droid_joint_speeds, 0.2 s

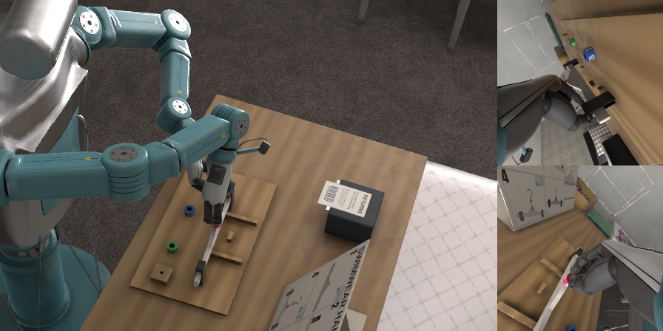R joints 106 -14 -103 53 88 -115 155, 524 -2 115, 0 0 -100, -2 -100 0, 10, tips 16 31 125, 25 56 126, 7 57 125. L joints 54 55 -74 129 -8 -36 -9, 515 114 75, 93 1 -37, -1 100 1, 10, tips 19 -29 124, 18 -64 125, 6 -45 63. Torso joints 232. Base. Camera 848 -1117 1584, -15 65 -74, 95 29 6

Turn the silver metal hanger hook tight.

[0.00, 0.02, 0.00, 0.06, -0.01, 0.02, 0.00, 1.00, -0.018, -0.059, 0.016, 0.011, 0.038, 0.010, 0.001, 0.024, 0.008, 0.00, 0.00, 0.00, 0.00, 0.00, 0.00, 0.00, 1.00, 0.000, 0.000, 0.000, 0.000, 0.000, 0.000, 0.000, 0.000, 0.000, 0.000, 0.000, 0.000, 0.00]
